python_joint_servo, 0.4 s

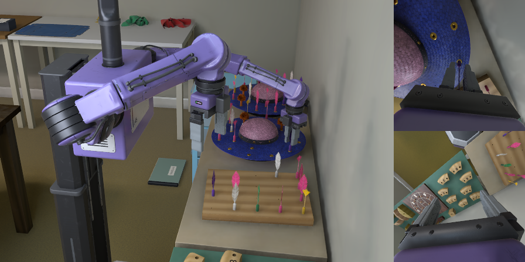R joints 163 65 46 108 73 134 -171, 403 -331 439, 0 0 -100, 39 92 0, 94. L joints 88 40 74 57 -56 -89 -89, 629 341 98, 0 0 -100, 74 -67 0, 22. Torso joints 756. Base. Camera 547 -1324 965, -15 88 -45, 98 17 0
right.servo_j([2.842, 1.133, 0.804, 1.885, 1.266, 2.341, -2.978])
right.gripper.move(0.094)
left.servo_j([1.529, 0.690, 1.294, 1.002, -0.976, -1.546, -1.557])
left.gripper.move(0.022)
torso.move(0.756)
base.move(0.000, 0.000, 0.000)

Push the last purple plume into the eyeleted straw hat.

right.servo_j([2.843, 1.131, 0.804, 1.882, 1.267, 2.343, -2.980])
left.servo_j([1.690, 0.727, 1.287, 1.069, -0.862, -1.726, -1.462])
